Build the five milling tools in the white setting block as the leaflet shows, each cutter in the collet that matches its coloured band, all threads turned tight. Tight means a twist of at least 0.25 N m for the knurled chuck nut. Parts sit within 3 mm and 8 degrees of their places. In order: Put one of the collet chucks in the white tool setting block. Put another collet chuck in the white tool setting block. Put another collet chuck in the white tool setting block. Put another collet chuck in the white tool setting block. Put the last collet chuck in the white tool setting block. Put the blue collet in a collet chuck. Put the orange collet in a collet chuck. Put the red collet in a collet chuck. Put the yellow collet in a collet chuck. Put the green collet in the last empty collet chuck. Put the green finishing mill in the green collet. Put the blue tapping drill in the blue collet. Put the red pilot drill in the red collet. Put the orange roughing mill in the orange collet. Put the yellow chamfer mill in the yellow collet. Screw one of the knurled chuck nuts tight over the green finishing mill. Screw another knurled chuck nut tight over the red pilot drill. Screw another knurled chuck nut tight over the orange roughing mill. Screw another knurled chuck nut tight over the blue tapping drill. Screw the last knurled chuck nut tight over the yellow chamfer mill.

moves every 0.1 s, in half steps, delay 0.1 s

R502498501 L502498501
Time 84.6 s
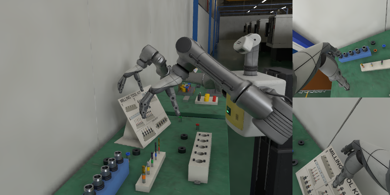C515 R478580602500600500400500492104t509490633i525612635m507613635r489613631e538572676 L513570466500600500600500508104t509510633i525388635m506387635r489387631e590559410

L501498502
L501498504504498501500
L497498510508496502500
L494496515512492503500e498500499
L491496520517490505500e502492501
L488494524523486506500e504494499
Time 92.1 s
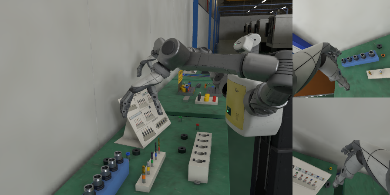C515 R502573686500600499416500554104t509490633i525612635m507613635r489613631e610535704 L496568461500600500600500508104t509510633i525388635m506387635r489387631e599529417

R568498580502522501500
R566498573500520500500
R555498558500518500500
R543498540501514498500
R524498521
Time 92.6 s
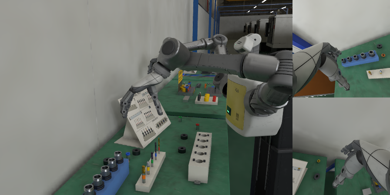C515 R518573704499600499427500568104t509490633i525612635m507613635r489613631e628522696 L496568461500600500600500508104t509510633i525388635m506387635r489387631e599529417

R509498506
hold
hold
hold
hold
R504496499
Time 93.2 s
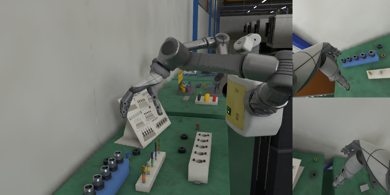C515 R520573706500600500428500569104t509490633i525612635m507613635r489613631e629522695 L496568461500600500600500508104t509510633i525388635m506387635r489387631e599529417

R505496497
L503498497
hold
hold
hold
B499503499
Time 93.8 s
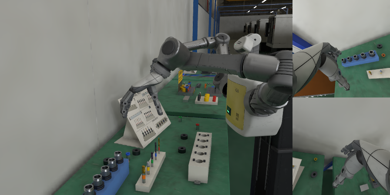C515 R520573706500600500428500569104t509490633i525612635m507613635r489613631e629522695 L496568461500600500600500508104t509510633i525388635m506387635r489387631e599529417

B497510497
B495521493
L506500493 B492533490
B490544487
B488552484
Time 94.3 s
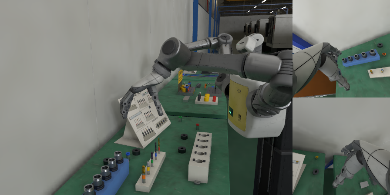C515 R527573699501600499429501571104t509490633i525612635m507613635r489613631e637521683 L497568455500600500600500505104t509510633i525388635m506387635r489387631e599529405

B486558481
B485563480
B485565480
B485566480
B485563480
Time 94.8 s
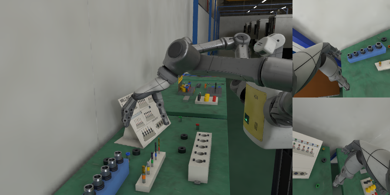C515 R547573675500600500435500576104t509490633i525612635m507613635r489613631e656522650 L500568433500600500600500498104t509510633i525388635m506387635r489387631e598529376

B486560481
B487553483
B489546486
B491536489
B494525492
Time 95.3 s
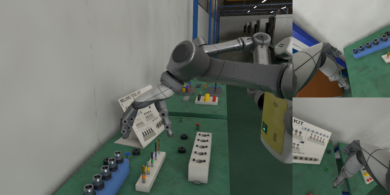C515 R563572651500600500439500580104t509490633i525612635m507613635r489613631e669522623 L501568413500600500600500492104t509510633i525388635m506387635r489387631e595529353

B496513495
hold
hold
hold
hold
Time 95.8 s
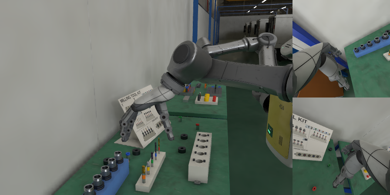C515 R566573649500600500440501580104t509490633i525612635m507613635r489613631e671522620 L501568411500600500600500491104t509510633i525388635m506387635r489387631e595529350

hold
hold
Lr500502500
Lr499521500
Li501500500r499555485
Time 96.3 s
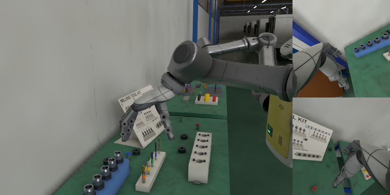C515 R566573648500600500440500580104t509490633i525612635m507613635r489613631e671522620 L501568410500600500600500491104t509510633i525388635m506387635r489388631e595529350

Lr500563458
Lr501545444
Lr502517456
hold
hold
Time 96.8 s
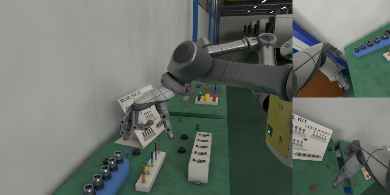C515 R566573648500600500440500580104t509490633i525612635m507613635r489613631e671522620 L501568411500600500600500491104t509510633i526388635m506387635r489457575e595529350

L496506514t501496501i500502501m500502500r500500498
L490514530500498500500t501494501i500506501m500505500
L480526555i500505500
L473536573500496500500t501496500i500502500m500505500
L469542587500494500500t501497500i500497498m500505500
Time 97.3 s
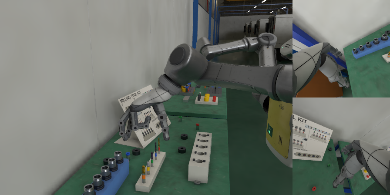C515 R566573648500600500440500580104t509490633i525612635m507613635r489613631e671522620 L498572419500600500600500492094t510504634i525397637m506392635r489457572e586528356

L468546591t501497500i500497498m500505500e427494558
L466546592501496502500t501496500i500493498m500505500e426496563
L466544592501494502500i500490497m500505500
L466546592t501496500m500505500
L466546592502496501500t501496500m500505500
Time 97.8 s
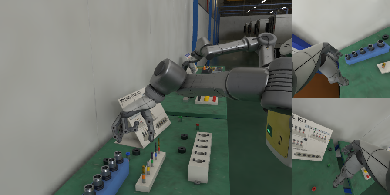C515 R566573649500600500440500580104t509490633i525612635m507613635r489613631e671521620 L489584444501600500600499497086t511499634i525393637m506400635r489457572e567528373

L466546592501494502500m500505500e433514582
L466546592499494502500t501496500i501496499m500505500
L468544593499496502500t501496500m500505500
L466546592501496502500m501505500
L464548592501494502500t501496500m501504500e449532594
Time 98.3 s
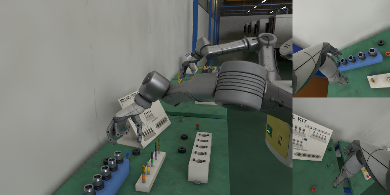C515 R566573649500600500440500580104t509490633i525612635m507613635r489613631e671521620 L479597469501600499600499501079t511493634i526388635m506407635r489457572e550533395

L464546592501494502500t501496500m500505500e455532600
L466548590501496502500m500504500e462536598
L467552587501496502500t501497500m500505500
L470554577501496502500t501496500m500504500
L475554566502496501500m500505500
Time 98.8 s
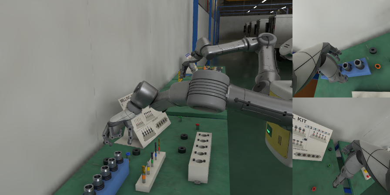C515 R566573649500600500440500580104t509490633i525612635m507613635r489613631e671521620 L470611494500600500600500506071t512488634i526388635m507414635r489457572e541543421

L485546542501496502500t501497500
L494534517t500497500
L498518501
Lt500497500
L503498497500500500500
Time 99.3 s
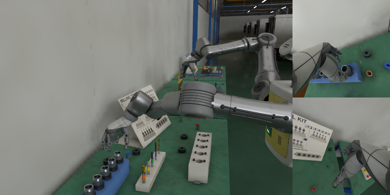C515 R566573648500600500440500580104t509490633i525612635m507613635r489613631e671521619 L466621502500600500600500508065t513484634i526388635m507418635r489457572e539550428

Lt500498500
Lt500501500i500501500m500501500
Lt500493499i499505502m500505499r500500498
Lt500501500i500501500m500499500r500499500
Lt500499500i500503500m500499500
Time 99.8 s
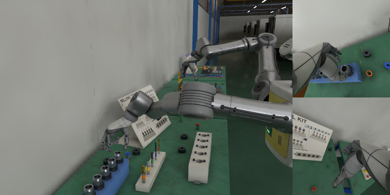C515 R566573649500600500440501580104t509490633i525612635m507613635r489613631e671521620 L467621502500600500600500508058t514480634i525391636m507421635r489457571e539550428

Li500505500r500500501
Li500508500
L504510493i500510500
L507526489i500510499
L507534489i500511500e496518501
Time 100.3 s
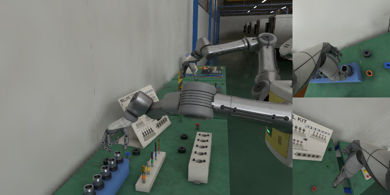C515 R566573649500600500440501580104t509490633i525612635m507613635r489613631e671521620 L467622501500600500600500508055t513481634i525401636m507419635r489457571e539551427

L504532493i500511500e497516505
L503520497t500502500i500511500
Lt500495500i500502500m500503500
L502500499t501481497i499506500m500509498r500500497
Lt500499500i500502500m500499500r500500499
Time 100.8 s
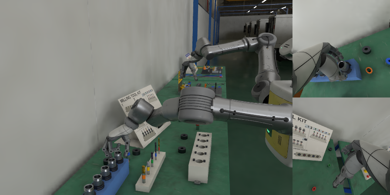C515 R566573649500600500440501580104t509490633i525612635m507613635r489613631e671521620 L467628501500600500600500508046t514479634i525414635m507420635r489457571e538553427

Li500504500r500500501
Lt498511501r500500502
Lt499505501
Lt500501500
hold
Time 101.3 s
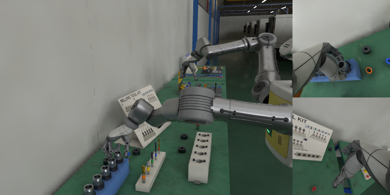C515 R566573649500600500440501580104t509490633i525612635m507613635r489613631e671521620 L467628501500600500600500508046t514480634i525418635m507418635r489457572e538553427

L502498501
Lt501497500i500503500m500502500
L502498501t501494500i500506500m500506500
Lt502491500i500509500m500509500
Lt502489500i500511500m500511500
Lt500499500i500501500m500501500
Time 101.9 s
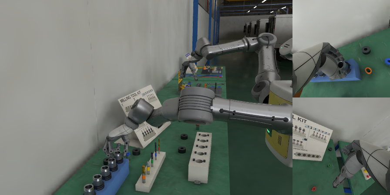C515 R566573649500600500440501580104t509490633i525612635m507613635r489613631e671521620 L467628501500600500600500508029t515472634i525427636m507427635r489457572e538554428

Lt500494499i500503499m500502499r500500498
Lt501486496i499506498m500505497r500500497
Lt502479494i499511497m499510497r500500497
L502492499t502480494r500500497
L502478499t501481494m499509497r500500497
L502460499t501481494i499510497r500500497
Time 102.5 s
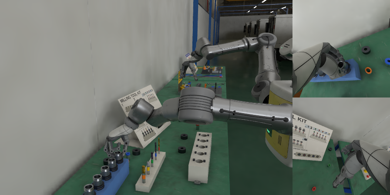C515 R566573649500600500440501580104t509490633i525612635m507613635r489613631e671521620 L467628501500600500600500508024t515469634i526429635m506429635r489457568e538553427

L503442497t501481494r500500497
L503430497t501481494m500510496r500499497
L503430497t501481494r500499497e509464506
L506430502500504500500t501481494r500499497e511460505
L511424505500514500500t501481495
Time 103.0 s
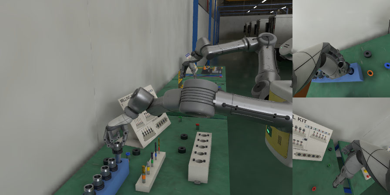C515 R566573649500600500440500580104t509490633i525612635m507613635r489613631e672521619 L467613501500600500600500508023t515469634i526429635m506429635r489456563e540544427

L526418513500524500500t501481495r500499498
L551422526500532500500t501481494
L574432540500536500500t501481494r500498499
L590452552500536500500t501481494e514466495
L595470556501536498500t501481494e510474501
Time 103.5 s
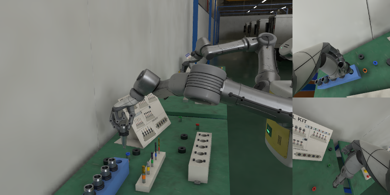C515 R566573648500600500440501580104t509490633i525612635m507613635r489613631e672521619 L479595508500600500598501483023t515469634i526429635m506429635r489454560e544534422

L598484559501538498500t501481494e507482504
L599492557501538498500t501481494e504490507
L601494557500538500500t501481494e503492513
L601494557501536498500t500481494e501494519
L600494559501536498500t500481494e500496523
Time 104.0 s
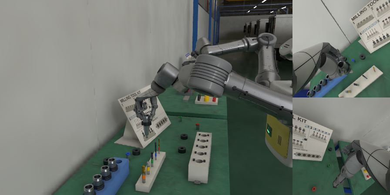C515 R565573649500600500440501580104t509490633i525612635m507613635r489613631e671521620 L505593524499600500587500451023t515469634i526429635m506429635r489453560e546530424

L600496559501538498500t500481494e501496529
L600496559501538498500t500481494e500496531
L600496559502538499500t500481494e501498535
L601494557502538499500t500481494e502498542
L601494557501538498500t500481494e503498546
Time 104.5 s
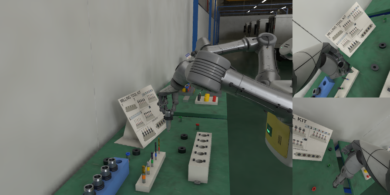C515 R566573649500600500440501580104t509490633i525612635m507613635r489613631e671521620 L531593540500600500565500424023t515469634i526429635m506429635r489453560e546528432

L599494557500536500500t500481494e503500550
L601498557500536500500t500481494e504502555
L601500557501538498500t500481494e506504557
L598506559502538499500t500481494e507508562
L595518556502536499500t500481494e506518564
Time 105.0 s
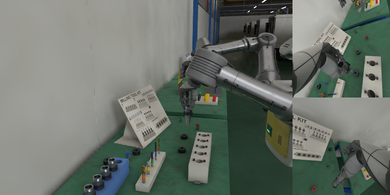C515 R566573649500600500440500580104t509490633i525612635m507613635r489613631e671521620 L557593556500600499536499407023t515469634i526429635m506429635r489453560e548528446

L586532549501536498500t500481494e502528563
L569550538501534498500t500481494e497542553
L543558524502526501500t500481494e494544540
L520550509502518501500t500481494
L508532500t500481494
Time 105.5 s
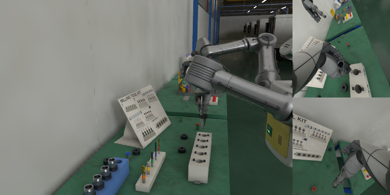C515 R566573649500600500440501580104t509490633i525612635m507613635r489613631e671521620 L575605567500600500508500400023t515469634i526429635m506429635r489453560e548537458

L503514495t500481494
Lt500481494m501510497
Lt500481494
L502496499500502500500t500481494
Lt499481494
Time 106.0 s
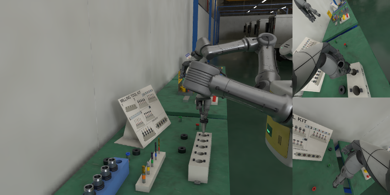C515 R566573649500600500440500580104t509490633i525612635m507613635r489613631e671521620 L575608566500600500506500400024t515469634i526429635m507428635r489453560e547539458

Lt500481494m499510496
L503502497t500481494
L503518495t500481494
L504536493t500481494i497510498
L503546495t500481494
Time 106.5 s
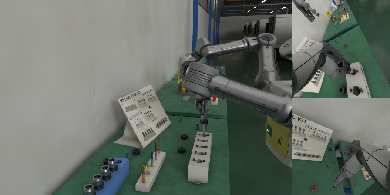C515 R566573649500600500440500580104t509490633i525612635m507613635r489613631e671521620 L575611566500600500505500400023t515469634i526429635m507429635r489453560e546542459

L503550497t500481494
L503550497t500481494
L503546497t499481494i499511497
L503538497t499481494
L503526497t499481494e498524508
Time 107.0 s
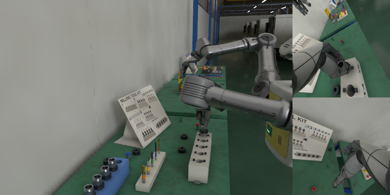C515 R566573649500600500440501580104t509490633i525612635m507613635r489613631e671521620 L575625566500600500505500400024t515469634i525429636m507429635r489453560e544553460

L503512497t499482494e500510506
Lt499482494e501498502
L501500496t499481494m500510496
Lt499481494
Lt499481494
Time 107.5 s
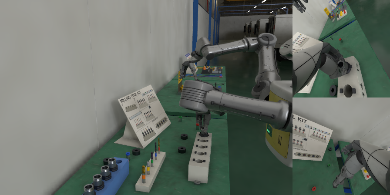C515 R566573649500600500440500580104t509490633i525612635m507613635r489613631e671522620 L575628566501600500505500400023t515469634i526430635m507429635r489453560e544554460

Lt499481494
L502496499500500500500t499481494
Lt499481494
Lt499481494
Lt499481494
Lt499481494
Lt499481494
Lt499481494
Lt499481494
Lt499485495i498508497m500508497
Lt499494499i499503499m500503499
Lt500501500i500499500m500499500
hold
Li500499500m500499500
Lt500500499i500499500m500499500
Lt500502500i500497500m500497500
Lt499506500i500493500m500493500r500501503
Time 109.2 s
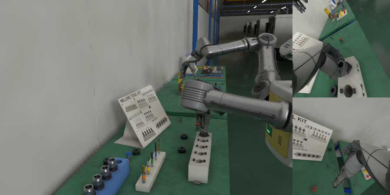C515 R566573649500600500440500580104t509490633i525612635m507613635r489613631e671522620 L575627566501600500505500400029t515472634i526427635m507426635r489453560e544554460

Lt499508500i500492500m500492500r500501505
Lm500495500r500501506
Lr500501506
Lt500501500r500501505
Lt500501500i500499500m500499500r500502504
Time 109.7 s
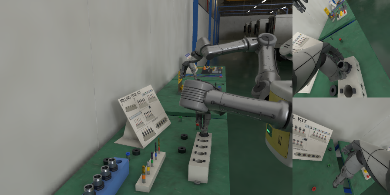C515 R566573649500600500440500580104t509490633i525612635m507613635r489613631e671522620 L575627566501600500505500400044t514479634i526419636m507419635r489455568e544554460

L501482496
L499464496r500501502
L492454490500498500500
L482456481500494500500
L458462464500492500500
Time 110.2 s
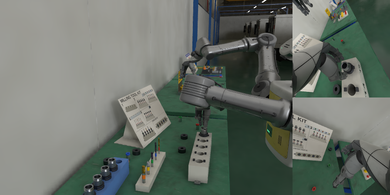C515 R566573649500600500440501580104t509490633i525612635m507613635r489613631e671522620 L573619564500600500507500400045t514480634i526418636m507418635r489457571e544548457

L434472450500490500500
L419480438500488500500e489480431
L416488435500488500500
L416494435500488500500
L416498435500488500500
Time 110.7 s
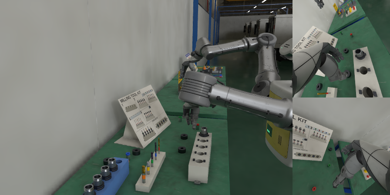C515 R566573648500600500440501580104t509490633i525612635m507613635r489613631e671521620 L552615550501600501517501401046t514480634i526418636m507418635r489457571e541544438

L414498434499488502500
L416498433498488501500e501494442
L416498433498488499500e504492445
L416498435500488500500e503498447
L414500434500488500500e504500453
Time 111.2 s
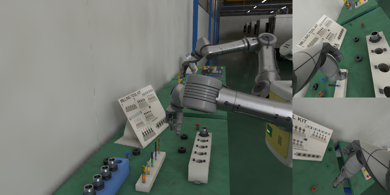C515 R566573649500600500440501580104t509490633i525612635m507613635r489613631e671522620 L529615533501600501527500404046t514480634i526418636m507418635r489457571e541544421

L414500434499488502500
L416500435499486502500
L416498435500486500500
L416498435500488500500
L414500434499488502500
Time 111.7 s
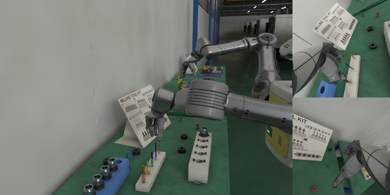C515 R566573649500600500440500580104t509490633i525612635m507613635r489613631e671522620 L506615516501600501538500408046t514480634i526418636m507418635r489457571e542545410

L414500434499488502500e504506478
L414498434499488502500
L416498435499488502500
L418502435498488499500
L416506433498488499500
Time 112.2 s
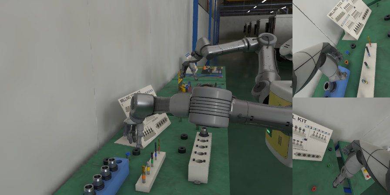C515 R566573649500600500440500580104t509490633i525612635m507613635r489613631e671522620 L482616499501600500548500412046t514480634i526418636m507418635r489457571e542549404

L416508435499488502500
L422514441499488502500e494526507
L436522450499490502500
L459530467499492502500
L482536483
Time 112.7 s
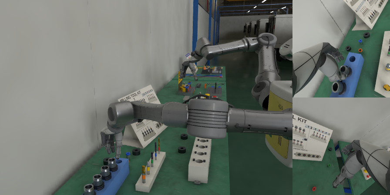C515 R566573649500600500440500580104t509490633i525612635m507613635r489613631e671522620 L464621486501600500556500417046t514480634i526418636m507418635r489457571e541556405

L496536493
L501532496
L502520499
hold
hold
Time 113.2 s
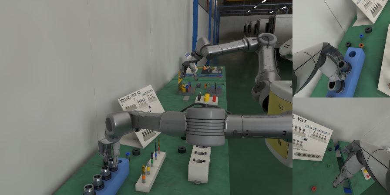C515 R566573649500600500440500580104t509490633i525612635m507613635r489613631e671522620 L463628485500600500557500418046t514480634i526418636m507418635r489457571e540560405

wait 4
L504498499
Lt500499500i500502500m500502500
L504498499t501496501i500506500m500505500
Lt501492501i500509500m500508500
Lt502490500i500510500m500510500
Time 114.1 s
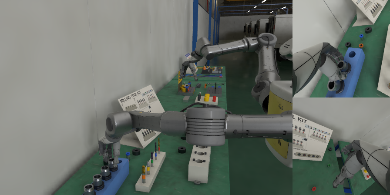C515 R566573649500600500440501580104t509490633i525612635m507613635r489613631e671522620 L463628485500600500557500418040t514478634i526422636m507421635r489457571e540560405

Lt502490500i500506500m500507500
Lt501495500i500506500m500505500
Lt500498499i500503499m500502499
Lt501490497i499506498m500505498r500500498
Lt502481494i498509497m500509496r500500497
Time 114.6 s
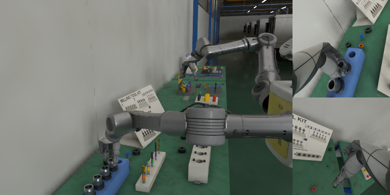C515 R566573649500600500440501580104t509490633i525612635m507613635r489613631e671522620 L463628485500600500556500417026t515471634i526430635m507429635r489457571e540560405

Lt502479493i498510497m500510496r500500497
L502494499t502479493i498511497m499510496r500500497
L502482499500498500500t502480494r500500497
L502466499t501480494r500500497
L502448499t501480494r500500497e503474505
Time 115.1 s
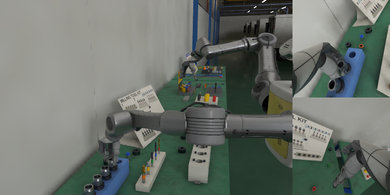C515 R565573649500600500440501580104t509490633i525612635m507613635r489613631e671522620 L463626485500600500557500418024t515469634i526430635m506429635r489457566e540559405

L505436497t501480494r500499497e503470505
L503432497t501480494r500499497e502472507
L504434499500502500500t501480494r500499497e504474507
L513440505500508500500t501480494e502478509
L528444513500516500500t501480494r500499498e503482505
